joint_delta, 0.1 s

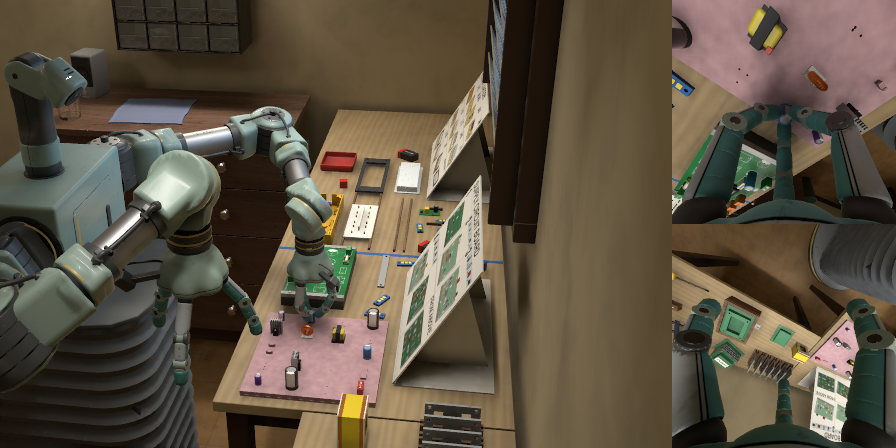R joints 119 60 -85 111 -123 146 88, 386 -319 318, 0 0 -100, 0 100 0, 142, tips 0 -82 147, 71 41 147, -71 41 147. L joints 92 44 -106 113 -122 91 -68, 451 210 27, 0 0 -100, -35 -94 0, 12, tips 0 16 146, 12 -6 147, -12 -7 146. Torso joints 291. Base. Camera 708 -1236 984, -12 88 -46, 99 14 0

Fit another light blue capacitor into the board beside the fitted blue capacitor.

R500500500500500500500500 L533527503519519522476488t500495497i493504496m507503496 B500500500
